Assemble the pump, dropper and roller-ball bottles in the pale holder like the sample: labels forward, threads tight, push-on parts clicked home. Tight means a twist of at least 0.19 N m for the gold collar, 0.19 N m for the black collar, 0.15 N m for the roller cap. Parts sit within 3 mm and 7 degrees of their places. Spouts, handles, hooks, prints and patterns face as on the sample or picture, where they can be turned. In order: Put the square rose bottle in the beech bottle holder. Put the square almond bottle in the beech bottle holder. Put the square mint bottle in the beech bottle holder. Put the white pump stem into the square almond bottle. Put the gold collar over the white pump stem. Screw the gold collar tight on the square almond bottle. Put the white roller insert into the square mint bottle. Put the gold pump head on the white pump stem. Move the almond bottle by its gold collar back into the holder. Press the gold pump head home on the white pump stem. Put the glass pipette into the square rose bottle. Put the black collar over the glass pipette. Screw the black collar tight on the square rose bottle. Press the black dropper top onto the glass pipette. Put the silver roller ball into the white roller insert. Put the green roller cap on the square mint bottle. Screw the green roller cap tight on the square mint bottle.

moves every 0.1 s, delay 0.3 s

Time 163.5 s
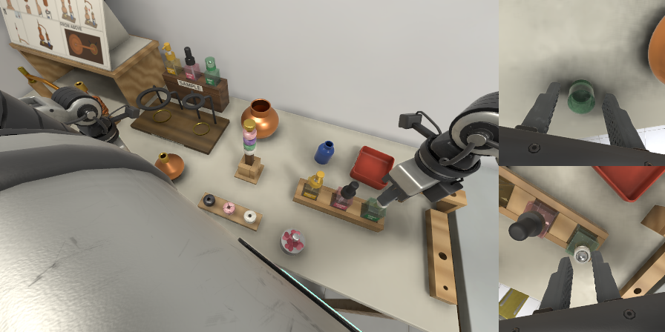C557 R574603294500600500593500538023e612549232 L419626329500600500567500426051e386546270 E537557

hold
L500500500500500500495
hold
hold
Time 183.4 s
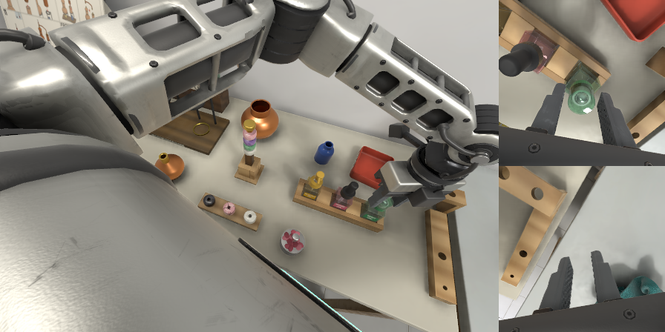C557 R636596285500600500593500538023e620541214 L574608294500600500598500522039e512529321 E537557

hold
hold
L500500500500500500485
hold
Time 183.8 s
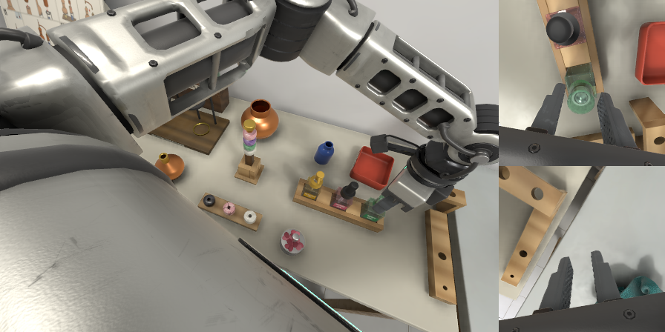C557 R636596285500600500593500538023e620541214 L574608294500600500574500567039e512529321 E537557

hold
hold
L499500500500509500496
L500500500500529500500
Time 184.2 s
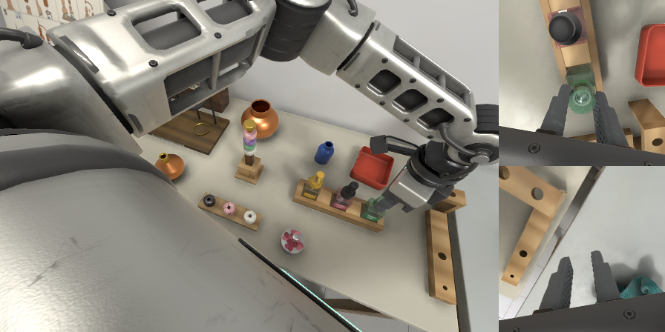C557 R636596285500600500593500538023e620541214 L575608294500600500574500568028e512529321 E537557

L500500500500546500500
L500500501500553500500
L500500501500554500500
L500500500500555500500
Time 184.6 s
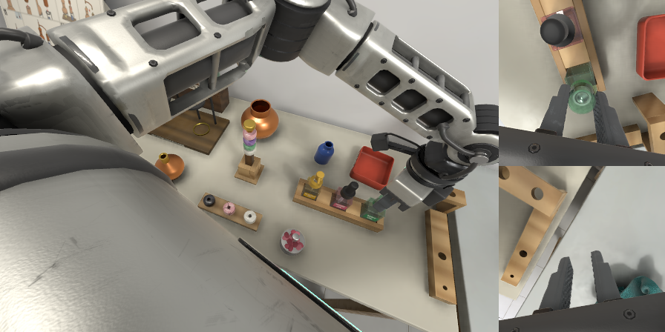C557 R636596285500600500593500538023e620541214 L574608293500600500589500545029e512530321 E537557

L500500499500555500500
L500501499500554500500
L500501500500554500500
L500501500500554500500
